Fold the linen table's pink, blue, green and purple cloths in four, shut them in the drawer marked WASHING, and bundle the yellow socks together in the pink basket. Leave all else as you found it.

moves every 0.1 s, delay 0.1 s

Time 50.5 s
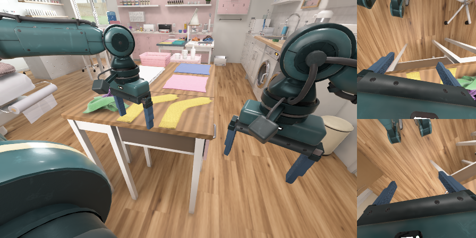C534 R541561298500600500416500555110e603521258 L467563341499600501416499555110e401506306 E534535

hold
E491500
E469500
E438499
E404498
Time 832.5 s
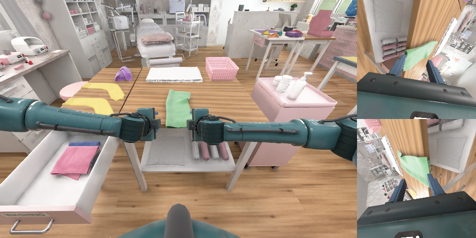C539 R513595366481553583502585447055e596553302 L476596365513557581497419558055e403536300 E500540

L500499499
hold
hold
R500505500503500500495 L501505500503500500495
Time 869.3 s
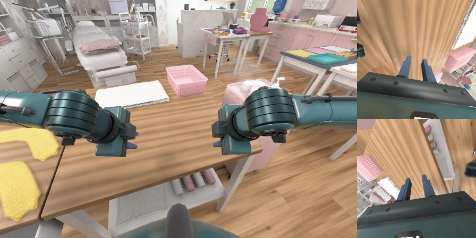C539 R528578323485585551501551414028e611534292 L467580323514585551499448586028e387518282 E500540

B539507476
B529505482
B519503488
hold
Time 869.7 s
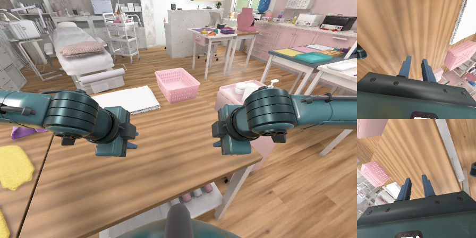C539 R528578323485585551501551414028e611534292 L467580323514585551499448586028e387518282 E500540

hold
hold
hold
hold
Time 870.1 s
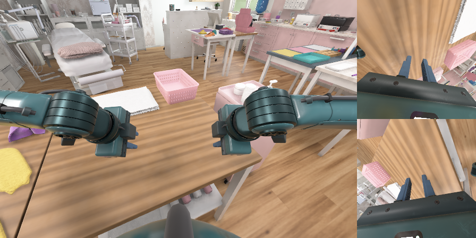C539 R528578323485585551501552414028e611534293 L467580324514585551499448585028e387518282 E500540

hold
hold
L492498504501501503540
L482496508501502506540
L473495513502503509537
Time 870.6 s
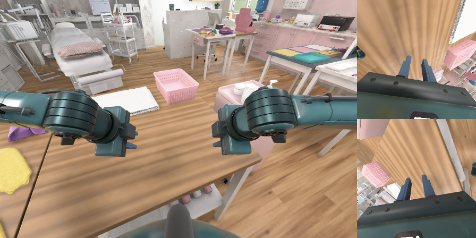C539 R528578323485585551501552414028e611534292 L464579325512585552502447585038e385518280 E500540

L467494516502503511500
L463494517503503512500
L462494516503504512500
L461494516503504513500e490501483
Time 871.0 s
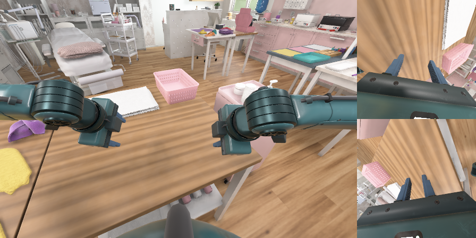C539 R528578323485585551501552414028e611534293 L450577331501584554514446583070e380519273 E500540

L462495515503504513500e491500484
L462496515503504513500
L461497514503504513500
L460497514503503513500
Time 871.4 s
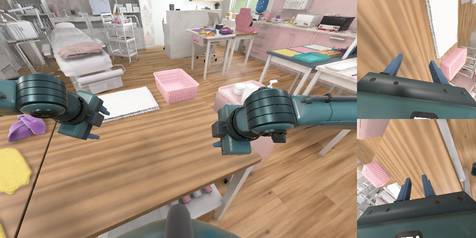C539 R528578323485585551501552414028e611534293 L433575337489581558530448580070e375521266 E500540

L461498513503503513500
L461498513503504513500
L461499512502504512500
L461500511500503510500
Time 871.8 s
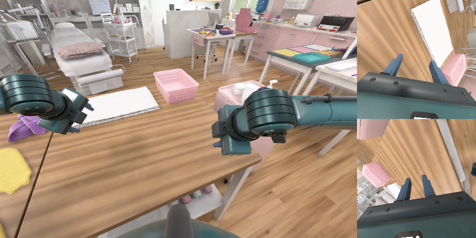C539 R528578323485585551501552414028e611534293 L416574342477576561544452576070e372525259 E500540

L462501510498503509500
L462501510497503509500
L461501509497503508500
L461502509497502508500
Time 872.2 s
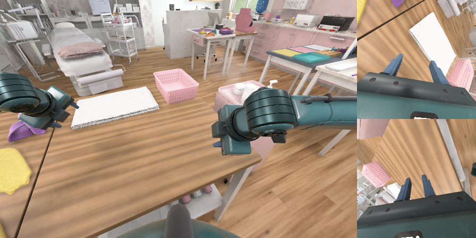C539 R528578323485585551501552414028e611534293 L400575346470574560554461575070e370529254 E500540

L461502509497502508500
L461503508497503508500
L461503507497503508500
L461504507497503509500
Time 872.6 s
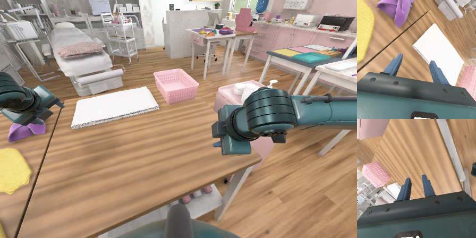C539 R528578323485585551501552414028e611534293 L383576350464573557560472574070e369531251 E500540

L461505507498503509500
L461506506498502508500
L460506506497502508500
L461506505497503508500
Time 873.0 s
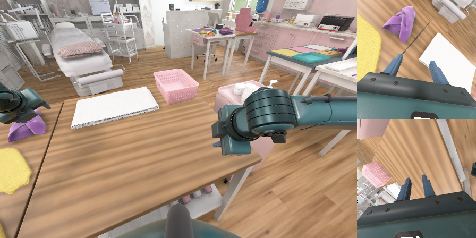C539 R528578323485585551501552414028e611534293 L366578352457571556566483573070e368533250 E500540

L461507505497503508500
L462508504497502508500
L463507504497502508500
L470506502498502506500
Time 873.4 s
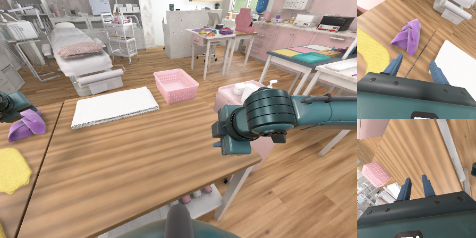C539 R528578323485585551501552414028e611534293 L349581354451569554570495571070e369534251 E500540

L479505501499502504500
L489503500
L497501500500500501500
hold
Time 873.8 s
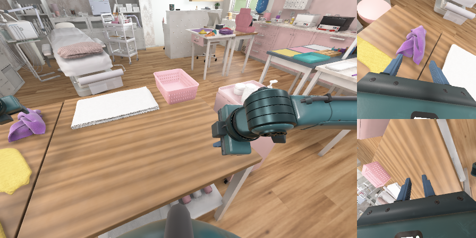C539 R528578323485585551501552414028e611534293 L342583354449567554572500569070e369534251 E500540

hold
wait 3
L500499499
hold
hold
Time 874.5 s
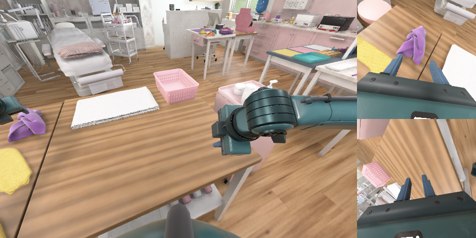C539 R528578323485585551501552414028e611534293 L342583354448567553572500569070e368534250 E500540

hold
L499504504500500500510
L497508508
L495513512499501500500
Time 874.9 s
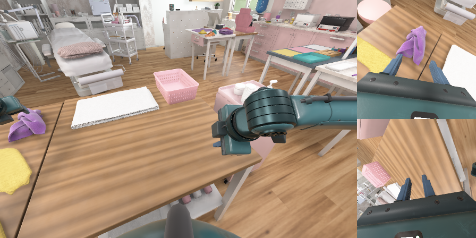C539 R528578323485585551501552414028e611534293 L341584356448567553572500570080e369534252 E500540

L495516515499501499500
L494517517499501499500
L494517517
L494517516500501499500
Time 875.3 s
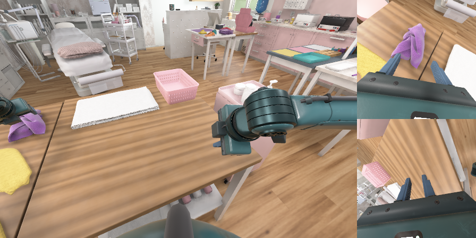C539 R528578323485585551501552414028e611534293 L339591363450568553573500568080e372533261 E500540

L494516516500501499500
L494516516
L495516516499501500500
L495513512
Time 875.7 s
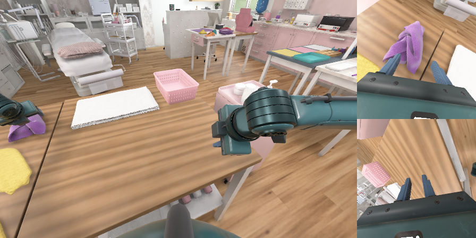C539 R528578323485585551501552414028e611534293 L336598369451569553574500567080e375535270 E500540

L496508509500501499500
L498504504
hold
hold
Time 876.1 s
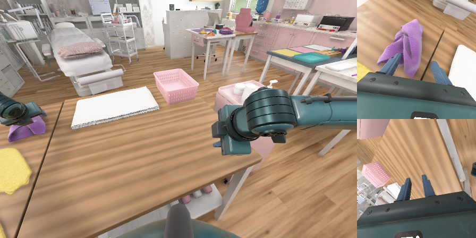C539 R528578323485585551501552414028e611534293 L335600372452570554575500567080e377537273 E500540

hold
L499502501
L498504501
L498506502
L498506502
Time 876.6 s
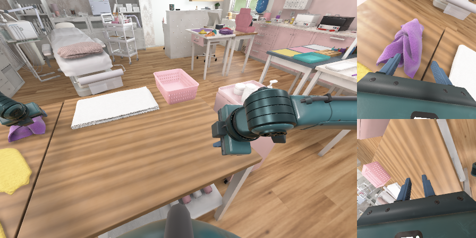C539 R528578323485585551501552414028e611534293 L334602372452570554574500567080e378537274 E500540

L498505502
L498505501
L498505501
L498506502
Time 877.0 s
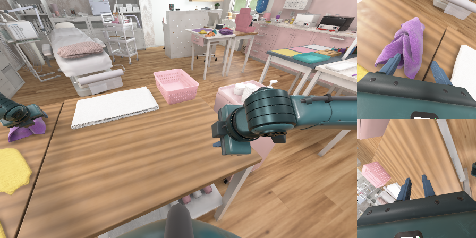C539 R528578323485585551501552414028e611534293 L333604373452570554575500567080e379539276 E500540

L499505502500500501500
L498505501
L499506501
L499506501
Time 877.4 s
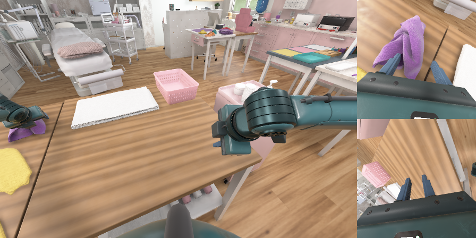C539 R528578323485585551501552414028e611534293 L333607373452569554575500567080e380540277 E500540

L499505502
L499506501
L500506501
L499506501
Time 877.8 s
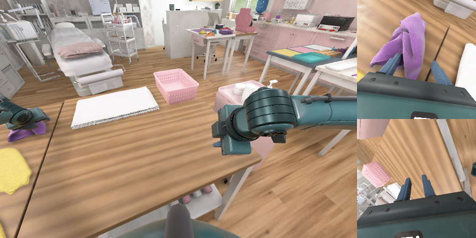C539 R528578323485585551501552414028e611534293 L332609374452569554575501567080e380542278 E500540

L500506501
L500506501
L500505501
L499506501
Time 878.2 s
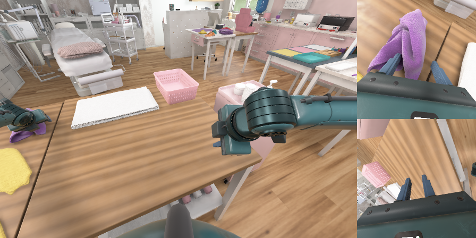C539 R528578323485585551501552414028e611534293 L332611374452569554575501567080e381543280 E500540

L499507501
L500507501
L500507501
L500500500
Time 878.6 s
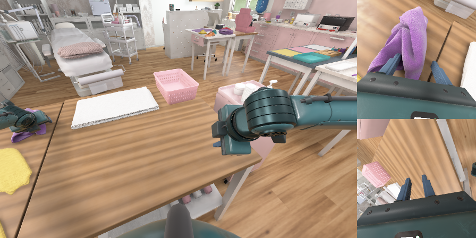C539 R528578323485585551501552414028e611534293 L332613375451569554574501567080e382545281 E500540

hold
hold
hold
hold
hold
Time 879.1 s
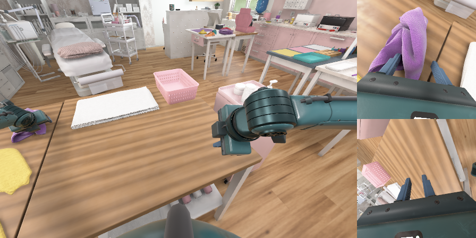C539 R528578323485585551501552414028e611534293 L332612375451569554575501567080e382544280 E500540

L501501500500499499460
L501501500500499499460
L501501500500500500460
L501501500500501500460
L500501500500500499460
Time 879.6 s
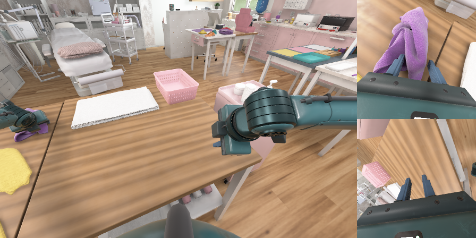C539 R528578323485585551501552414028e611534293 L332612374451569553574501567053e382544280 E500540

L500500500500500499490
L500501500500500500490
L500501500500500500490
L500501500500500500490
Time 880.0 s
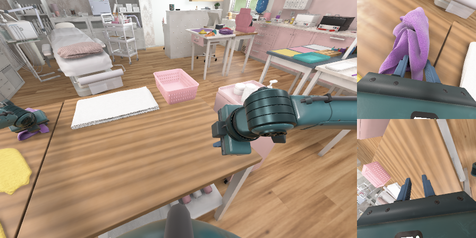C539 R528578323485585551501552414028e611534293 L332612374451569553574501567032e382544280 E500540

L501500501500500500490
L500500501500500499490
L500501500500500499490
L500501500500500500490
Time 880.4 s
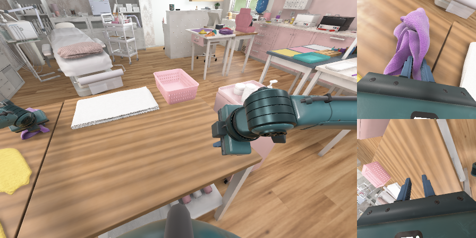C539 R528578323485585551501552414028e611534293 L332612375452569553574500567014e382544280 E500540

L500501500500500500493
L500501500500500500493
hold
hold
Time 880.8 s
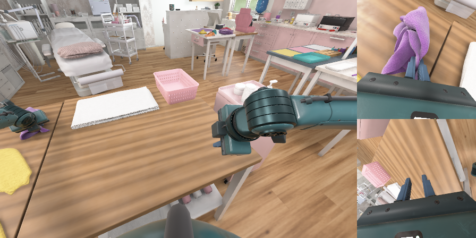C539 R528578323485585551501552414028e611534293 L332612375451569553574500567008e382544280 E500540

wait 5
L499492500501500500500
L499483500501500501500
L499474501502500502500
L500468502503500502500
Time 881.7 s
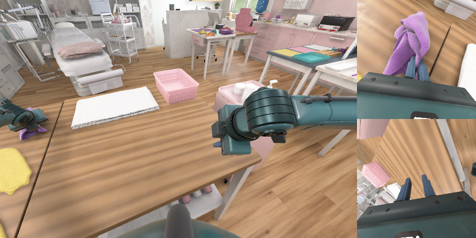C539 R528578323485585551501552414028e611534293 L332608374451568554574500567008e380541278 E500540

L500464502503500502500
L500464501503500502500
L499465501503501503500
L499465502504501503500
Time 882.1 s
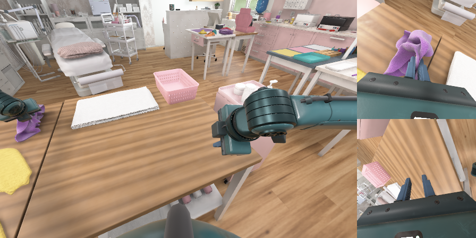C539 R528578323485585551501552414028e611534293 L332593375449564557574500567008e377536273 E500540

L498465502504500503500e497486492
L499464502504500504500e497487492
L499464502504500504500
L498465502504501504500
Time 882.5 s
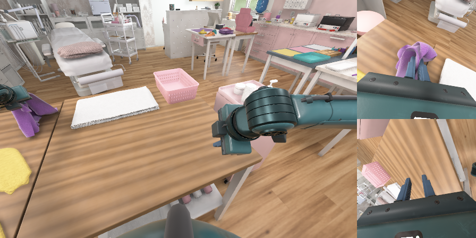C539 R528578323485585551501552414028e611534293 L331578376446558561575500567008e375531269 E500540

L498466502504501504500
L498464501505500503500
L499463501505500503500
L499464501504501504500
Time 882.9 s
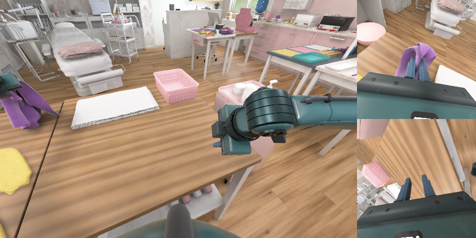C539 R528578323485585551501552414028e611534293 L331563376443551565575499566008e374529266 E500540

L499465501504501504500
L499465501504500504500
L500464500504500504500
L501464500504501503500e500490496
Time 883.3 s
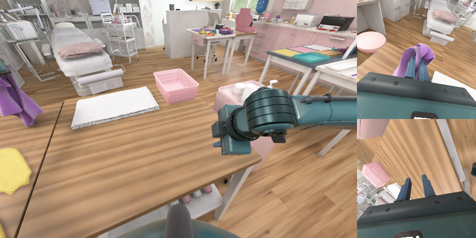C539 R528578323485585551501552414028e611534293 L330548377441544568576500566008e374526265 E500540

L501464499504501503500
L502465498504501503500
L503466497504501503500
L503466496504501503500
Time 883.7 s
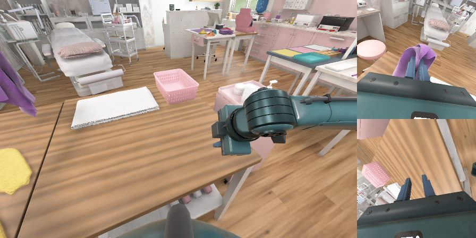C539 R528579323485585551501552414028e611534293 L331533376440538571576500565008e374523263 E500540

L504465496503502503500
L505465496503501503500
L505465495504501503500
L506465495504501503500
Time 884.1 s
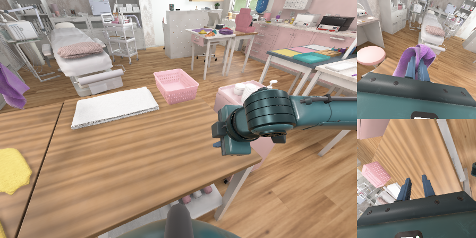C539 R528579323485585551501552414028e611534293 L333518374440532574578500563008e374521261 E500540

L506465494504501503500e501490496
L507467494503502503500
L505474495503501502500
L503483496
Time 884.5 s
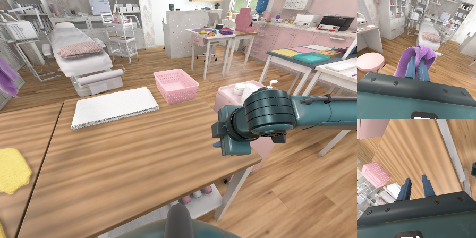C539 R528579323485585551501552414028e611534293 L336504371440526576579500562008e374517260 E500540

L501492499501500501500
hold
L500499500
hold
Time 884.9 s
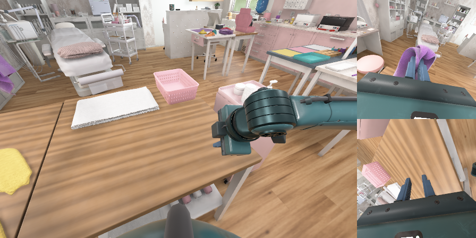C539 R528579323485585551501552414028e611534293 L336501371440524576579500562008e374517260 E500540

hold
hold
hold
hold
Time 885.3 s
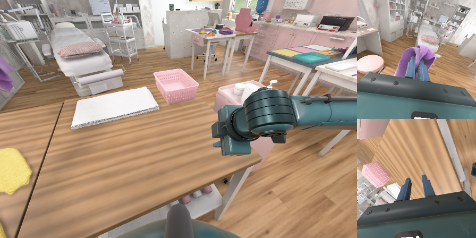C539 R528579323485585551501552414028e611534293 L336500371440524576579500562008e374517260 E500540

hold
hold
hold
hold
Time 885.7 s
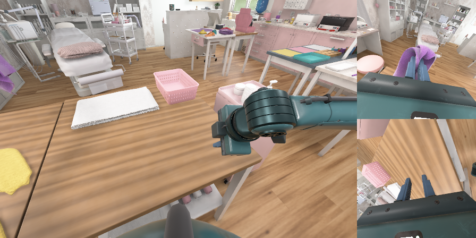C539 R528579323485585551501552414028e611534293 L336500371440524576579500562008e374517260 E500540

hold
hold
hold
hold
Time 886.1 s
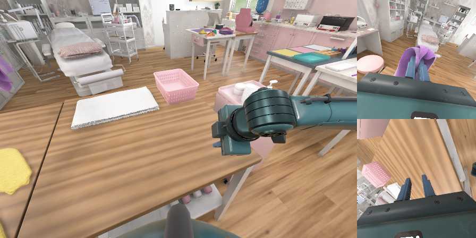C539 R528579323485585551501552414028e611534293 L336500371440524576579500562008e374517260 E500540

hold
hold
hold
hold
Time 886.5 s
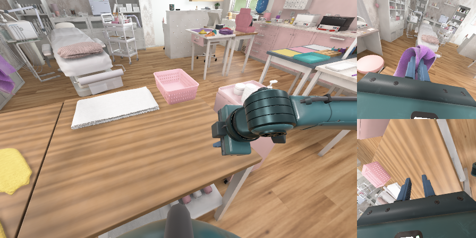C539 R528579323485585551501552414028e611534293 L336500371440524576579500562008e374517260 E500540

hold
hold
hold
hold
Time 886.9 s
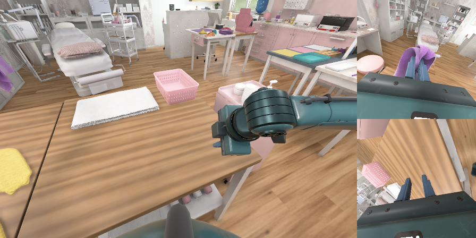C539 R528579323485585551501552414028e611534293 L336500371440524576579500562008e374517260 E500540

hold
hold
hold
hold
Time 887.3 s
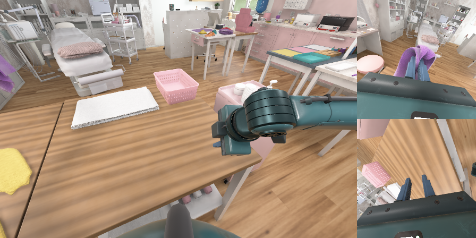C539 R528579323485585551501552414028e611534293 L336500371440524576579500562008e374517260 E500540

hold
hold
hold
hold
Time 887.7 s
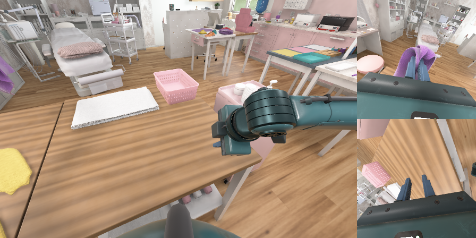C539 R528579323485585551501552414028e611534293 L336500371440524576579500562008e374517260 E500540

hold
hold
hold
hold
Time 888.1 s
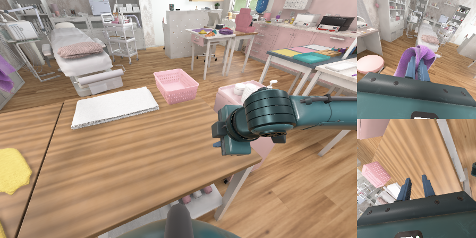C539 R528579323485585551501552414028e611534293 L336500371440524576579500562008e374517260 E500540

hold
hold
hold
hold
